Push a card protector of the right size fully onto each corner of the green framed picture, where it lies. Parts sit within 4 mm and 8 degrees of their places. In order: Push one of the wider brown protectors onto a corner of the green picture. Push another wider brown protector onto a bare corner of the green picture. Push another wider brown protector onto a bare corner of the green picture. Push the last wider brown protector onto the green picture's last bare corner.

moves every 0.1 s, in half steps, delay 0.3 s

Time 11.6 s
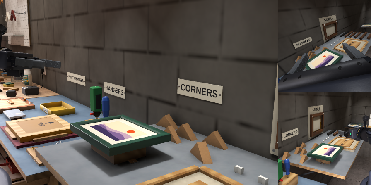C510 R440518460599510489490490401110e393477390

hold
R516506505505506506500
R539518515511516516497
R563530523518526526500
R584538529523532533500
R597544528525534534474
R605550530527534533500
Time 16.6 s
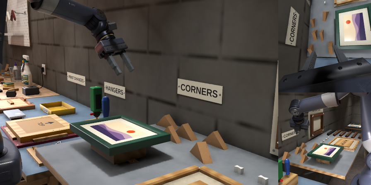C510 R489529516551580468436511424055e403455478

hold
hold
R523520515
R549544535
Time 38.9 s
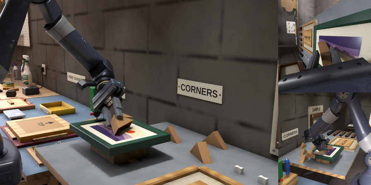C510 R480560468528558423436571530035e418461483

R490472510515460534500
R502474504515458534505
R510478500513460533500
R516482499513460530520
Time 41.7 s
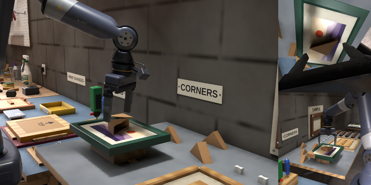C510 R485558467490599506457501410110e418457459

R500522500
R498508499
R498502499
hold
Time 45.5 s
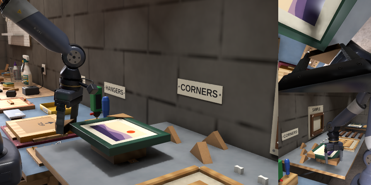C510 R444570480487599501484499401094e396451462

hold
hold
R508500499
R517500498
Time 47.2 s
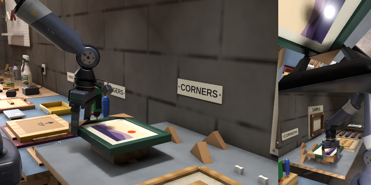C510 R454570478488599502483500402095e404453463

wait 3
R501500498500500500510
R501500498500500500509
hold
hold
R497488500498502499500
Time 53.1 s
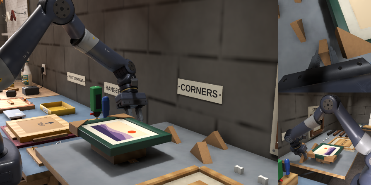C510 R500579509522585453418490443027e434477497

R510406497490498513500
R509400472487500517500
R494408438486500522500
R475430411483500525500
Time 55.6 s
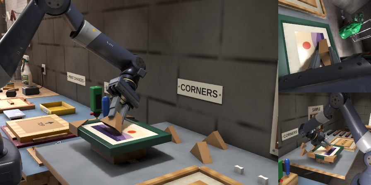C510 R483559464479561424442429459027e435471482

R517498513
R536496525
R546490532504506495500
R545482534506514489500
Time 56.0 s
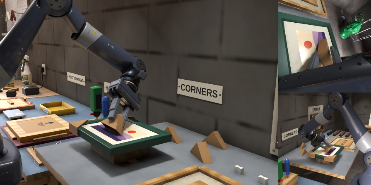C510 R485561466479561424442429459035e437473483

R533476525510526480500
R519474517515538474500
R505474506517542471500
R496478499517544471508
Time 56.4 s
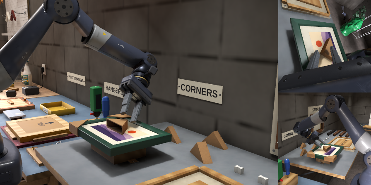C510 R494557473476566429432436464035e441477484

R488482496518544473500
R483486492517544475522
R481486488515546474500
R481486488517546475530
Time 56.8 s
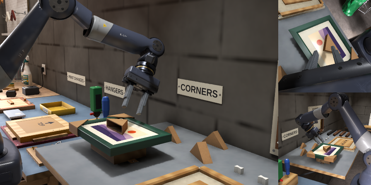C510 R494553474471580447411457482043e438472478

R481486488517544475500
R481486488517546475531
R481488488517546475500
R481490488517546475522
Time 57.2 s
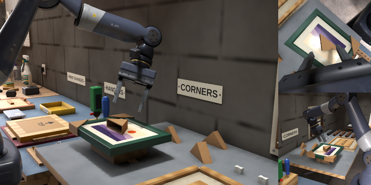C510 R490550471473591467404476511079e431465471

R484492488517546475500
R486494489515546477500
R487498490515546477500
R490506490515546477500
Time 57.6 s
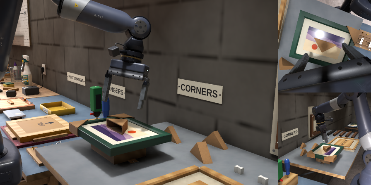C510 R487548469484598487410491542110e420458464

R492516491514542478500
R495526494513540480500
R497532498511532483500
R498534499510524487500
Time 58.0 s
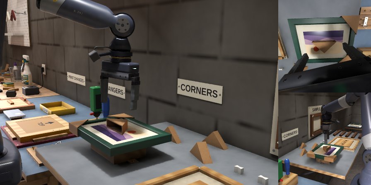C510 R484550467499600502428499570110e410454460

R500522500505514494500
hold
hold
hold
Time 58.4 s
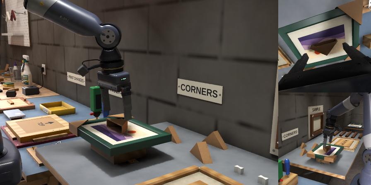C510 R484556467510599507443500582110e407453459

R497518498
R495538496500498500500
R497544498
R498538499500500500482
R500522500
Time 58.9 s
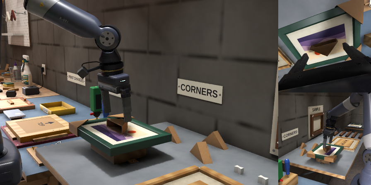C510 R484559467510599507443500582110e409454459

R500508500
hold
hold
R510472497500510500500
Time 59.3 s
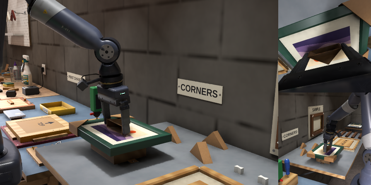C510 R484566467510599507443500582096e413455459

R525444494500520500496
R557444485500532500500
R587462478500540500500
R608482474500542500500
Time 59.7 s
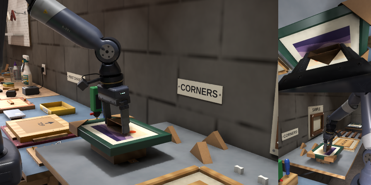C510 R486561466510599507447500585095e411455459

R609498472501542498500
R610510471500544497500
R603520470500542497500
R587536475500538497500
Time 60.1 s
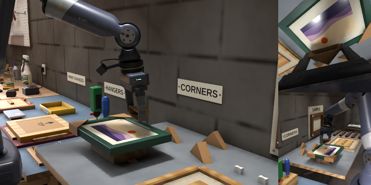C510 R505554461511599504474499597094e425461458

R566552480501534498500
R537556488500526500500
R516554492499520502500
R501532498
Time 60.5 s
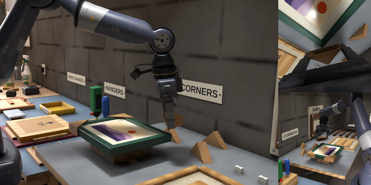C510 R526561456512599500504499600094e442472457

hold
hold
hold
R492500497501502498500
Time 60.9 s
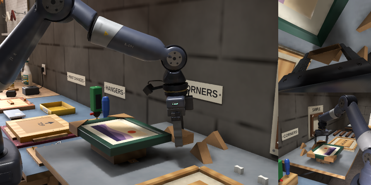C510 R530570454511599499516500599094e446477457

R489502494
R487500497
R486500499
R486498502
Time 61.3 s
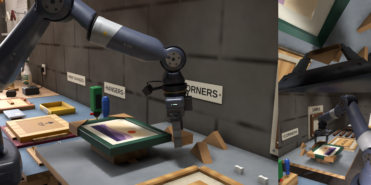C510 R529570454512599499517499599094e446476456

R487498500
R489498502
R489498502
hold
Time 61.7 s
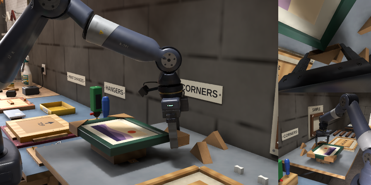C510 R526570454512599499517499599094e444474456

R494500501
hold
hold
R492500501
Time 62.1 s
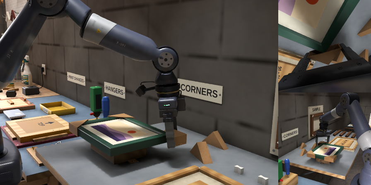C510 R525570454512599499517499599094e443473456

R485500503
R480500503
R480500503500500503500
R480500503
R479500504
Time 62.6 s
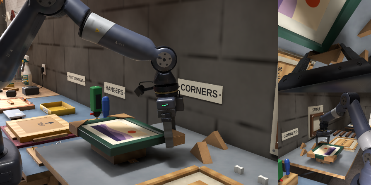C510 R523570455512599499517499599094e441472457

R479500504500500500500
R479500501
R480500503
R483500502
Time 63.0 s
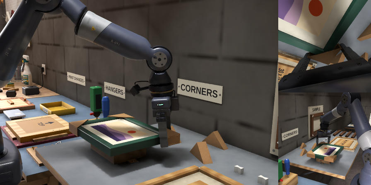C510 R519570455512599499517499599094e439470457

R485500503
R486500502
R490500500
hold
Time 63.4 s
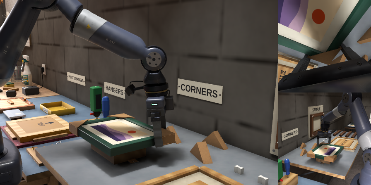C510 R516570456512599499517499599094e437468457

hold
R498498499500500500500
hold
hold
hold
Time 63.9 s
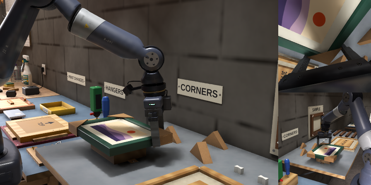C510 R515570456512599499517499598095e437468457

R497498500500500500510
hold
hold
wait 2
R501478498499494502500
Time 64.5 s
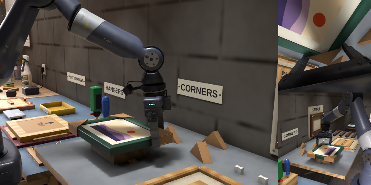C510 R515570456511599499517499598105e436468457

R502454497496486502500
R506444499491474506500
R508448503484458511500
R514462505482450514500
R520474507480450513494
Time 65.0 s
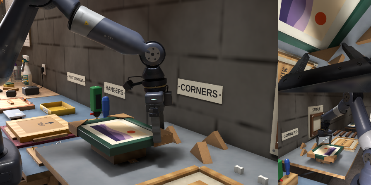C510 R515564456510599497510502600105e435467458

R523484510480448513500
R526490509482448514481
R530494510482448514500
R532496511482450514479
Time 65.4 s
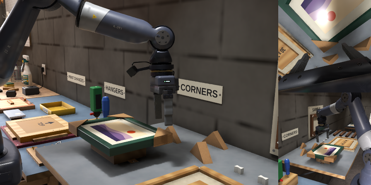C510 R519556457504599486472515595100e439470461

R530498513482450514500
R532500511480448513479
R533502513480448513500
R534502511481450515487
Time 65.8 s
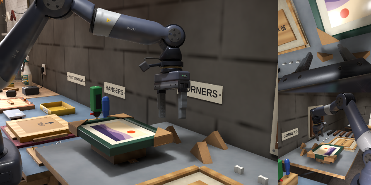C510 R526555460501596473437521574072e446477466

R534504511481450515500
R534506508481448515500
R532510507481450515500
R532514504481452515500
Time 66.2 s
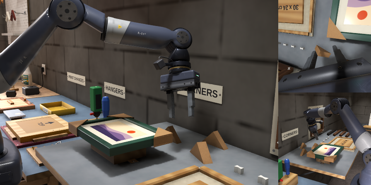C510 R534555462503591459411521541048e452484471

R529522502482454517500
R526530495483456515500
R518534489485462513500
R511534486487470513500
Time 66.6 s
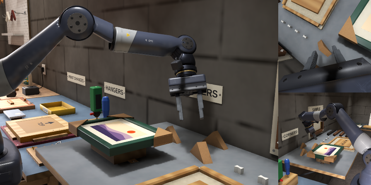C510 R541558464509585449401512502048e456491475

R504522491494482508500
R501508496
hold
hold
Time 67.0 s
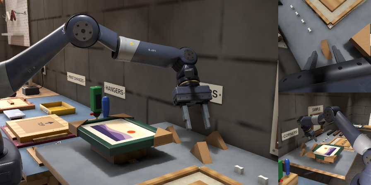C510 R545566462514581443403500476048e458495476

R499518494498500499500
R501536488498498499497
R501542486
R501534486500500500497
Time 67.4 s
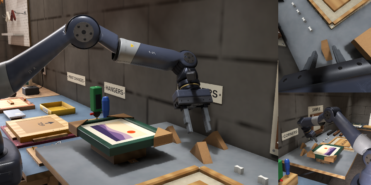C510 R546568461515581443403500475048e459495476

R501532486
R501528488500500500497
R500516493
R498504496501500498497
